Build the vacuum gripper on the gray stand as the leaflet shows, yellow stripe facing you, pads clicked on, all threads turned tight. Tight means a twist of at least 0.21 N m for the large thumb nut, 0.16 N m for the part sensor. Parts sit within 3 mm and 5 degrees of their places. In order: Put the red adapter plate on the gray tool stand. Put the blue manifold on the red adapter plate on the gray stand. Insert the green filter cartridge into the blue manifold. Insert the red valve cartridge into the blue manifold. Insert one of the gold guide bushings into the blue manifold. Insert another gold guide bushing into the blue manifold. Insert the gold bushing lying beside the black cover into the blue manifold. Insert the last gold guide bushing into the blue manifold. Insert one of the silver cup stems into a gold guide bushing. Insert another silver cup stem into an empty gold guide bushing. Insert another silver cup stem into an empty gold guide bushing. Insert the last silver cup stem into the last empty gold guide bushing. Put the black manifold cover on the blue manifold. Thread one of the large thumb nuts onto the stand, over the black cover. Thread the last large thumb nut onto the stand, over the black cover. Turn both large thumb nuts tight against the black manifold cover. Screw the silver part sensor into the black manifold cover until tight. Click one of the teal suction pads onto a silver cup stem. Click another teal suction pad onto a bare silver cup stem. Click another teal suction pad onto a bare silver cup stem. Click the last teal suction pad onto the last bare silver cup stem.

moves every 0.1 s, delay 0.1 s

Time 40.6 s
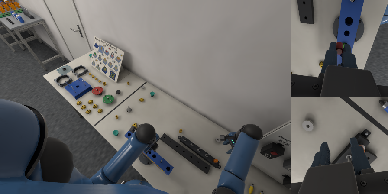C552 R620699311502600500506500400040e571649248 L506681306510599508431513429013e444653253

R520503505497513494500 L499530497494496507500
R521504507498514493500 L499526499495497506500
R521505507498514492500 L499518499497498503500
R520507507499514492500 L499509500499499501500
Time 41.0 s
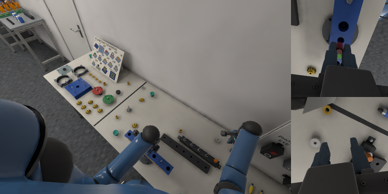C552 R628701314511599495486496401040e574646254 L505693306500600500434501425013e445653255

R519508507499514492500
R517509505499514492500
R515510504500513492500 L500499499
R510510503501509494500
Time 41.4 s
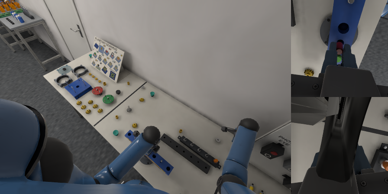C552 R637705316521597489464498407040e578644259 L505695306500600500435500424013e446653255

R505508501501506496500
R502504500500503498500
hold
hold
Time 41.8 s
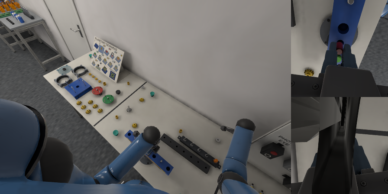C552 R639708317525596488457500410040e578643259 L505695305500600500435500424013e445653255

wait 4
R500500499
hold
hold
hold
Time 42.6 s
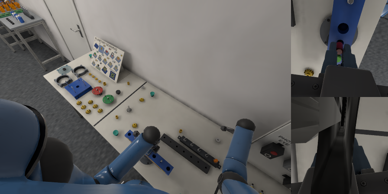C552 R639708317525596488457500410040e578643259 L505695306500600500435500424013e445653255

hold
L499502499499500500500
L499504499
L500504499
L500505499
L500505500
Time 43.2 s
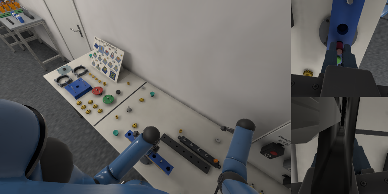C552 R639708317525596488457500410040e578643259 L505696305500600499435499424013e445653254

L500505500500500499500
L500505500
L499505500
L500505500
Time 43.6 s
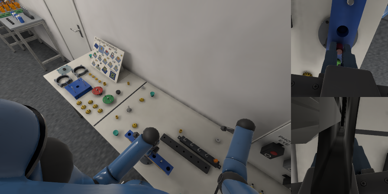C552 R639708317525596488457500410040e578643259 L505699305501600499435500424013e445653254

L500505500500500500514
L500504500
hold
hold
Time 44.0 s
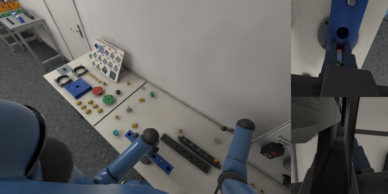C552 R639708317525596488457500410040e578643259 L505701305501600499435500424013e444653254

hold
hold
hold
L500501500
hold
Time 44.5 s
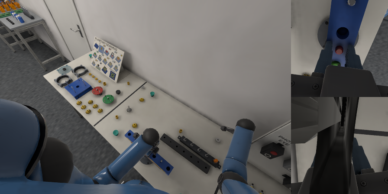C552 R639708317525596488457500410040e578643259 L505701305501600499435500424027e444653254

hold
R503512499 L498490501
R507524497 L495478505500500500513
R507525496 L488473517502500498500
R506520497500501500469 L479474528504500497500
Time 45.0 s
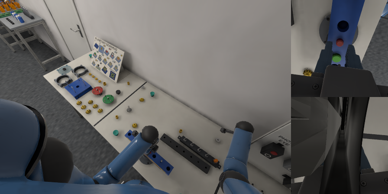C552 R641717315525596488457500410040e580642260 L502693309502600501435502424027e445653254

R503513499 L471482534503500499500
R502508499 L467491539502500501500
R502504499 L466498541
L466502541
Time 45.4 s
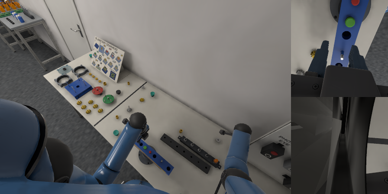C552 R643720315526596487456500410020e582641262 L488688325504600503435505424040e450654257

L466506540499500503500
L466509539497500504500
L466510539497500502500
L467512540499500501500
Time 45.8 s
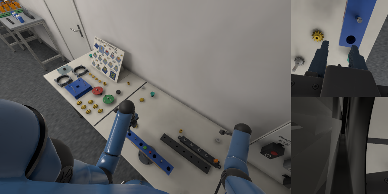C552 R642720315526596487456500410019e581641262 L473691343501600499435500424040e454653268

L467514540
L467514539
L468516539
L469518538
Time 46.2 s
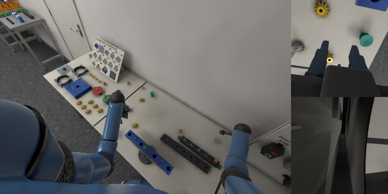C552 R642720315526596487456500410019e581641262 L458698360501600499435500424040e453651282

L470519537
L472518534
L479516526
L486512517501500501500
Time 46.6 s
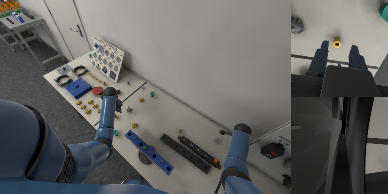C552 R642720315526596487456500410019e581641261 L445706375501600499435500424040e450646295

L494506508
hold
hold
hold
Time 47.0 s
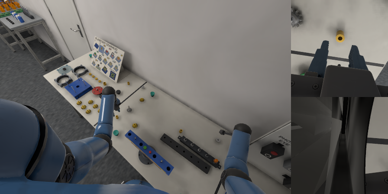C552 R642720315526596487456500410019e581641262 L444708377500600500435500424040e449645297

L501500500
R501497498501498502500 L501507500
R499486497500495503500 L501519499
R491472496499487505500 L501525499
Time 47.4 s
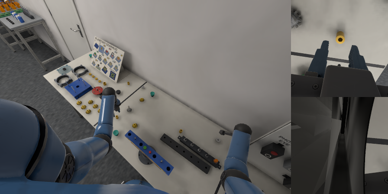C552 R641718314525596487459499409019e580642260 L443712376500600500435500424040e448645297

R478463492498476508500 L500524498
R465464488497469509500 L499518498500500500469
R457467487497466509500 L499510499
R453470487498464508500 L499504500
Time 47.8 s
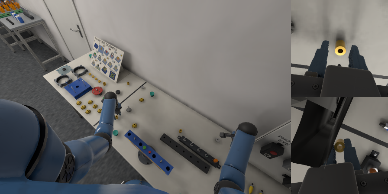C552 R628703311517598494502493400019e571648250 L443721377500600499435499424040e448644299

R452474487498464508500
R451477486498464508500
R450479485500464507500
R449481485501464507500
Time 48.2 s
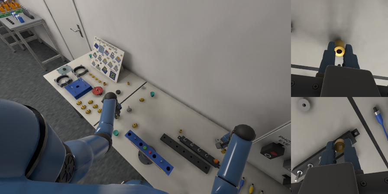C552 R606692305509600500554495416019e561652238 L443721376500600499435500424019e448644299

R448482485501464506500
R447484485504464505500
R447486485507464503500
R446487485508463502500
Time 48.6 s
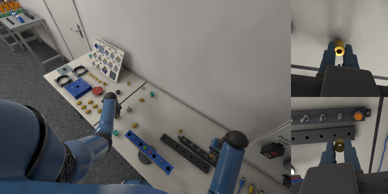C552 R584685298501600508590503457019e553654224 L443721376500600499435500424018e448645299

R446489485507463503500
R446492483505464504500
R445494482503464504500
R445497483503464503500
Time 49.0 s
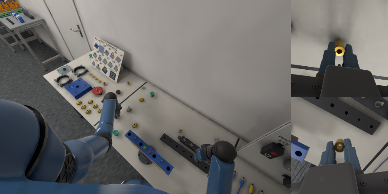C552 R560682292490599514599508511019e550652210 L443721377500600499435500424018e448645299

R445501484506464502500
R448508484509465501500
R451515485510466501500
R461519488509471501500
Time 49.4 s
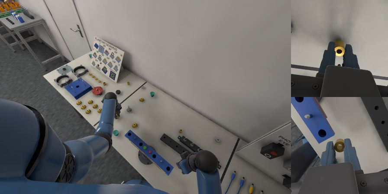C552 R537685285481597517580504560019e556650198 L443721377500600499435500424018e448645299

R476519492507479501500
R488515496504487501500
R495508499
R498503500
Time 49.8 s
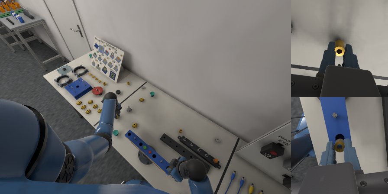C552 R530692283477595519565500576019e559648194 L443721377500600499435500424018e448645299

hold
R500501499
hold
hold
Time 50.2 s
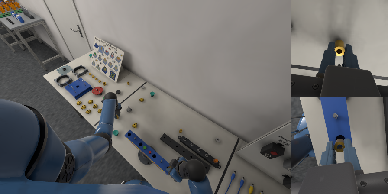C552 R530693283477595519565500576019e559648194 L443721377500600499435500424018e448645299

R500499500
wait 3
R499500501
R499501502500500499500
R498501502
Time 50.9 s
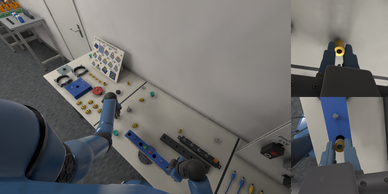C552 R530693283477595519565500576019e559648195 L443721377500600499435500424018e448645299

R498501501
R498501502
hold
R499502501
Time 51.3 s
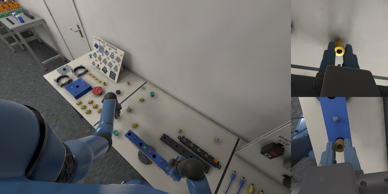C552 R529693284478596519565500576019e559649196 L443721377500600499435500424018e448645299

R500504500
R500503500
R500502500
R500502500500500499500
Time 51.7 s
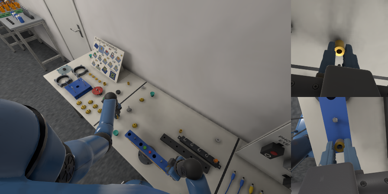C552 R529695284477595519565500576019e559649196 L443721377500600499435500424018e448645299

R500502500
R500503500
R500504500
R500500500
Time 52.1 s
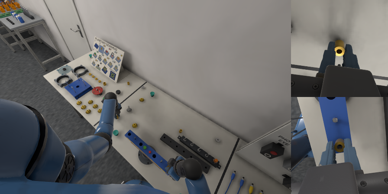C552 R529695285478596520565499576019e560649196 L443721377500600500435500424018e448645299

hold
hold
hold
hold
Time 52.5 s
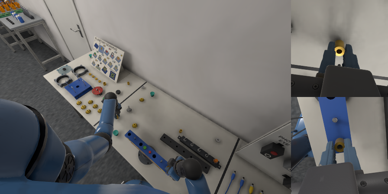C552 R529695284478596519565500576019e560649196 L443721376500600499435500424018e448645299

hold
R501495499
R500491499
R500493500
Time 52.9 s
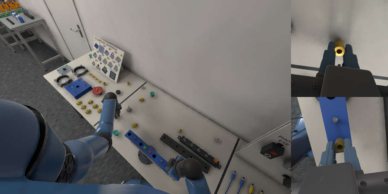C552 R529694284478596519565499576019e560649196 L443721377500600499435500424018e448645299

hold
hold
hold
R501490500 L500488500
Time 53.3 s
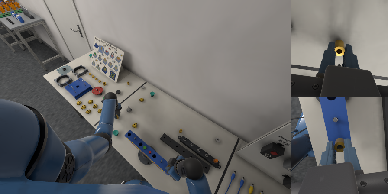C552 R529692284478596519565499576019e560649196 L443721377500600499435500424018e448645299

R504481501500501500500 L500475500
R517482505499503499500 L500464500
R529491510498504498500 L500458500
R533510512498505498500 L500464500
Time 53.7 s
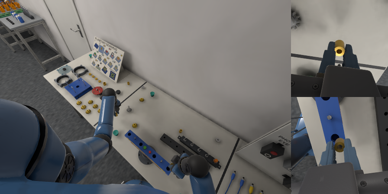C552 R536686287480596519568500573019e556650199 L443706377500600500435500424018e448646297

R531528511498505498500 L500475500
R526538509498505498500 L500487500
R521542507498505498500
R515542505499505498500 L500499500
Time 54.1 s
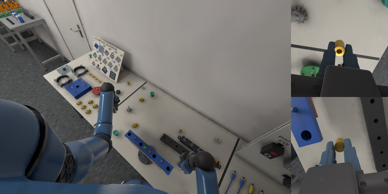C552 R548701291483597517573501568019e551651202 L443700376500600499435500424018e448645297

R511540503499504498500
R506532501499503498500
R503521500
R501510500500501499500
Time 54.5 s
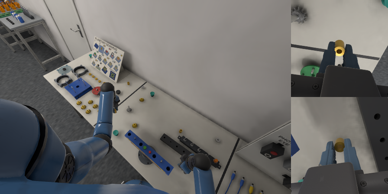C552 R551715292486598516576500564019e551651203 L443699377500600499435500424018e448645297

R500503500
hold
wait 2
R500502499
R500504499
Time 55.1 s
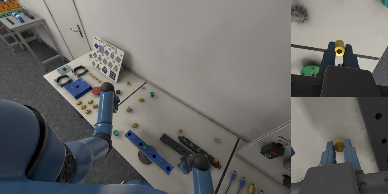C552 R551716292487598516577500564019e551651203 L443699377500600499435500424018e448645297

R500505499
R500505500
R500505500
R500505500
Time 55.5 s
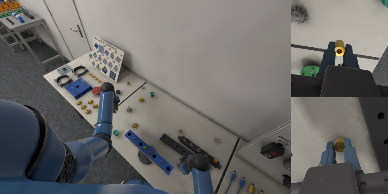C552 R551719292487598516577500564019e551651204 L443699377500600499435500424018e448645297

R500504500
R500502500
R500500500
hold
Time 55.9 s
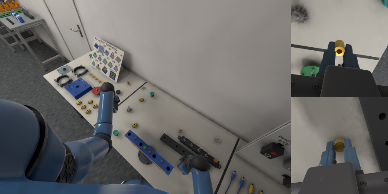C552 R551720292487598516577500564019e551651204 L443699377500600500435500424018e448645297

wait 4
R500500499500500500521
hold
hold
hold
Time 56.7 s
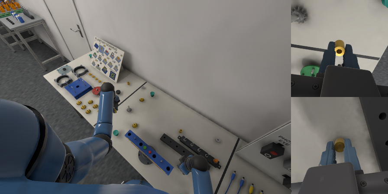C552 R551720292487598516577500564019e551651203 L443699377500600499435500424018e448645297

hold
hold
hold
hold
R500495500 L503498495
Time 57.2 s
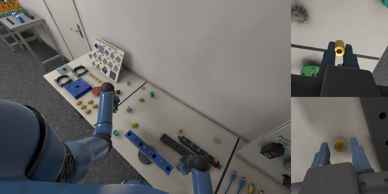C552 R551720292487598516577500564040e551651203 L443699377500600499435500424018e448645297

R500486500 L510494486
R501478502 L517489475
R502474505499499499500 L523485465
R503474514498498498500 L528483459
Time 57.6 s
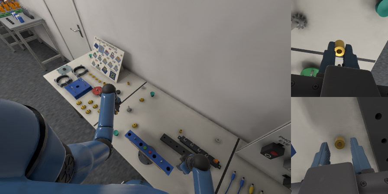C552 R551713292487598516577500564040e551651204 L449696368500600500435500424018e451649287

R505477529498497498500 L529483457
R507481540497497497500 L529485458500500499500
R508487545496497497500 L529489460503500499500
R508492547496496497500 L527494462503500499500
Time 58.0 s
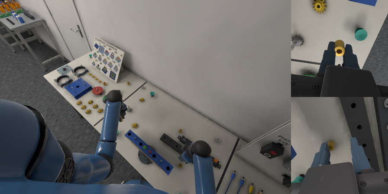C552 R554703307491599512574499567040e553654224 L461689350500600502435501424018e452653271

R508496548497496496500 L525501462499500500500
R508499547497496496500 L521508468496500500500
R508501547497496497500 L514514479
R508505546497497497500 L507514490498500500500
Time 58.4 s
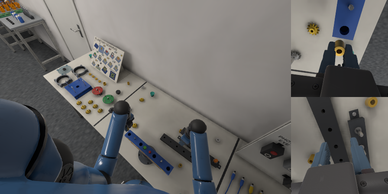C552 R557702328495600505569499572040e555651248 L471690335500600501435501424018e451654260

R508508544497497497500 L502509497
R506510537498497497500 L500504500
R504511525499498498500 L500502500
R503508513499499499500 L500501499
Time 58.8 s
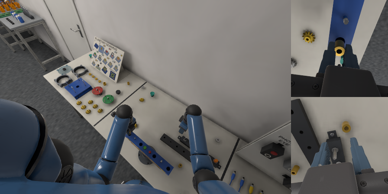C552 R560706345499600501566500575040e556644266 L472694333500600500435499424018e451654258

R502503504
hold
hold
hold
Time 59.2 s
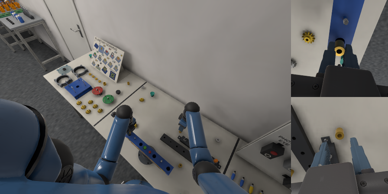C552 R561708348500600500566500576040e556643268 L472694333500600500435500424018e451654259

hold
hold
hold
R499500501
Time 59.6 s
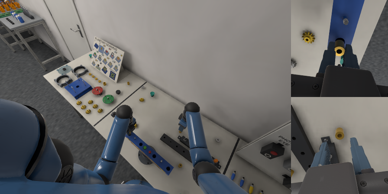C552 R561708348500600500566500576040e556643268 L472694333500600500435500424018e451654259

hold
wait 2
L500500500
L500501499
L500502499499500499500
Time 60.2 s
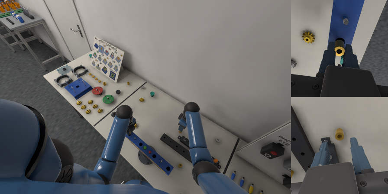C552 R561708348500600500566500576040e556642268 L473694333500600500435500424018e451654259

L500504499
L500504500500500500500
L500503500
hold
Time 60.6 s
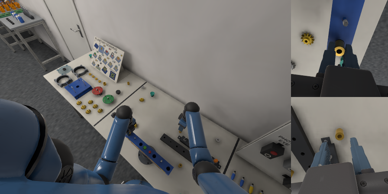C552 R561708348500600500566500575040e556642268 L473696333500600499435499424018e451654259

L500501499
L500502499
hold
L500502500
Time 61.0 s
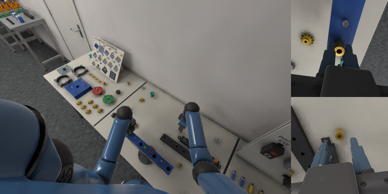C552 R561708348500600500566500575040e556642268 L473697333500600499435499424018e451654258

L500504500
L500505500
L500505500
L500505500
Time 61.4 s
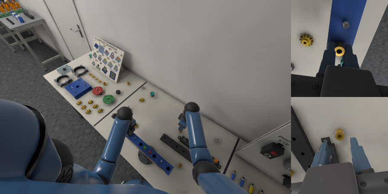C552 R561708348500600500566500575040e556642268 L473699333500600499435499424018e450654258

L500505499500500500515
L500503499
L500501500
hold
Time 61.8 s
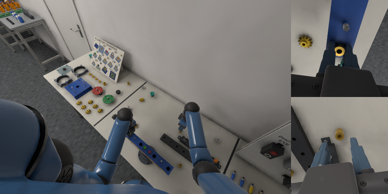C552 R561708348500600500566500575040e556642268 L473701333500600499435499424027e450654258

hold
hold
hold
R500513500 L496491503500498500500
R501525499 L491482507500495500507
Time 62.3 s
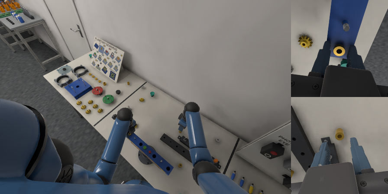C552 R561710348500600500566500575040e556642269 L472699334500600499436499424033e451654258

R501527499 L480482516500490500500
R500522500500500500468 L470488525500485500500
R500514500 L464493529500482501500
R500506501 L461496530500481501500
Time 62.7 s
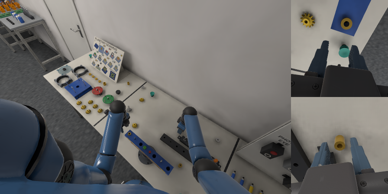C552 R561720348500600500566501576040e556641271 L460693343500600499453500412040e451653267

R500502500 L461499531500481500500
L461501531500482501500
L461502530500482501500
L462504530501482501500
